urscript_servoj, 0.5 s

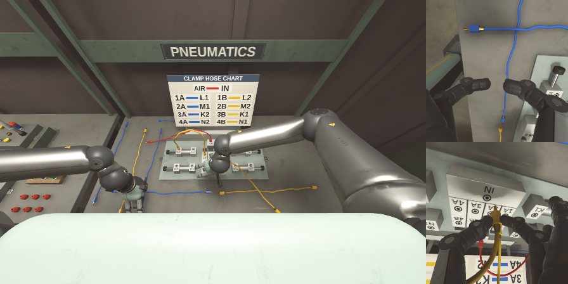R joints 70 17 -108 109 -62 -45 64, 415 9 118, 31 14 -94, -36 93 3, 8, tips 0 -14 143, 23 78 145, 0 11 145, -23 78 145. L joints 82 71 -124 135 -61 -30 -34, 271 314 146, -1 1 -100, 100 -1 -1, 16, tips 0 17 129, 23 -102 129, 0 -16 130, -23 -103 129. Torso joints 926. Base. Head 0 57. Camera 124 1 819, 54 0 -84, 0 -100 0
servoj([1.2147, 0.2962, -1.8870, 1.9036, -1.0839, -0.7774, 1.1202]) # right
rq_move(240) # right
set_thumb([0.000, -0.014, 0.143]) # right
set_index([0.023, 0.078, 0.145]) # right
set_middle([0.000, 0.011, 0.145]) # right
set_ring([-0.023, 0.078, 0.145]) # right
servoj([1.4370, 1.2443, -2.1617, 2.3578, -1.0637, -0.5236, -0.5913]) # left
rq_move(223) # left
set_thumb([0.000, 0.017, 0.129]) # left
set_index([0.023, -0.102, 0.129]) # left
set_middle([0.000, -0.016, 0.130]) # left
set_ring([-0.023, -0.103, 0.129]) # left
set_torso([0.926])
set_base([0.000, 0.000, 0.0000])
set_head([-0.0003, 0.9988])

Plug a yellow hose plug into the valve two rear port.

servoj([1.2581, 0.2933, -1.8598, 1.6575, -0.9524, -0.6017, 0.8707]) # right
rq_move(255) # right
set_thumb([0.000, 0.015, 0.126]) # right
set_middle([0.000, -0.031, 0.114]) # right
servoj([1.4386, 1.2472, -2.1613, 2.3589, -1.0650, -0.5224, -0.5923]) # left
rq_move(224) # left
set_base([0.000, 0.000, 0.0001])
